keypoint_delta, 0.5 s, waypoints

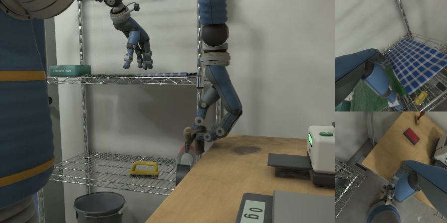R 113 203 1009, -54 82 17, 78 57 -27, 1, tips 26 58 198, 37 86 200, 7 84 199, -22 81 193. L -136 -22 1479, 0 100 0, -46 0 -89, 154, tips 26 17 196, 37 -167 198, 7 -168 200, -22 -169 194. Camera 1145, 0 13 99, 100 1 0

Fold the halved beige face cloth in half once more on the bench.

R591506467503501501496496503t503519494i499490496m501495498r500500500 L499499499
